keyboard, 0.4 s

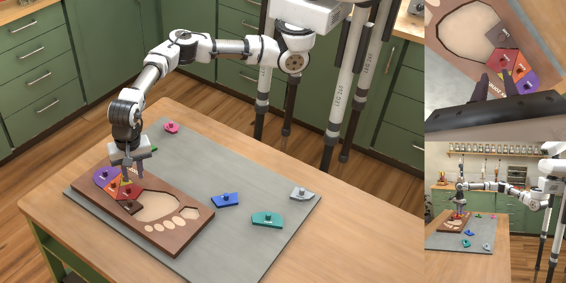R -218 917 867, 0 100 -1, -93 -1 -36, 30. Base. Camera 1000, 1 67 74, 100 -1 0

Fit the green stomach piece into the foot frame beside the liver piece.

> d8 f2 w121 q1
